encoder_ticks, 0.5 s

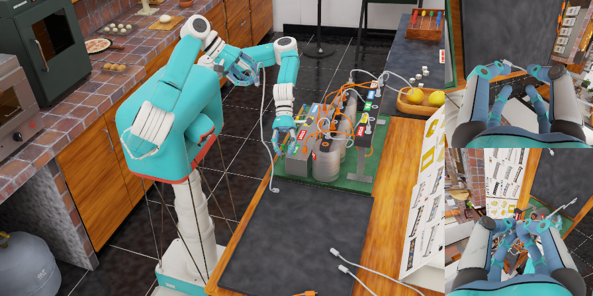R joints 125 62 -55 102 -84 101 103, 409 -154 524, 70 12 -70, -64 55 -54, 7, tips 0 -14 121, 4 0 116, 0 6 116, -15 0 121. L joints 89 49 -78 111 -92 39 54, 448 -14 171, 20 -69 -69, 81 -28 52, 36, tips 0 25 123, 25 0 123, 0 -25 123, -25 0 123. Torso joints 454. Base. Camera 850 -1213 1138, -38 71 -59, 91 40 -11
3472,2756,1421,3207,1094,3198,3216,7,0,-14,121,4,0,116,0,6,116,-15,0,121,3058,2606,1166,3315,1001,2487,2663,36,0,25,123,25,0,123,0,-25,123,-25,0,123,454,0,0,2048

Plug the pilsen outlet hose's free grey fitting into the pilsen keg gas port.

3472,2757,1421,3207,1094,3198,3216,0,0,5,109,-15,0,100,0,-15,100,18,-1,93,3058,2606,1166,3315,1001,2487,2663,36,0,25,123,25,0,123,0,-25,124,-25,0,123,454,0,0,2048
